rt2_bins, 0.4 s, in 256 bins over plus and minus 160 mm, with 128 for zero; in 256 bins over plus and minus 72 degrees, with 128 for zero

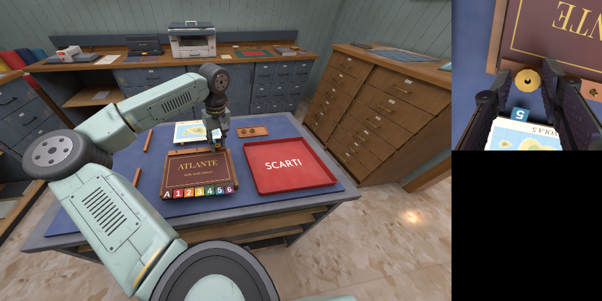R 671 -50 951, 0 0 -100, -25 97 0, 33. Base. Camera 237 -13 1350, 70 -11 -71, -16 -99 0

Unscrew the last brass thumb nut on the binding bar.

0 128 128 128 128 128 113 225 128 128 128
